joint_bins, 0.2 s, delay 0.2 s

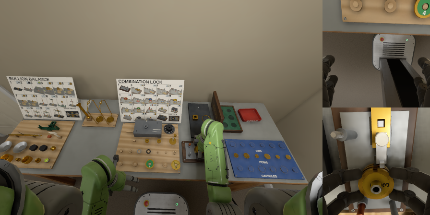R joints 3 -31 49 85 133 130 -49, 385 -211 34, 0 0 -100, -100 1 0, 35, tips 18 -26 129, 18 25 130, -18 26 130, -18 -26 130. L joints -6 -52 23 144 115 154 -150, 188 187 121, 0 0 -100, 0 -100 0, 126, tips 18 74 147, 18 -74 147, -18 -74 147, -18 74 147. Torso joints 787. Base. Camera 105 2 797, 61 1 -79, 2 -100 0

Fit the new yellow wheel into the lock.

128 128 128 128 128 128 128 83 128 126 128 128 130 128 128 130 128 128 126 128 128 128 128 128 128 128 128 255 128 128 128 128 128 128 128 128 128 128 128 128 128 128 128 128
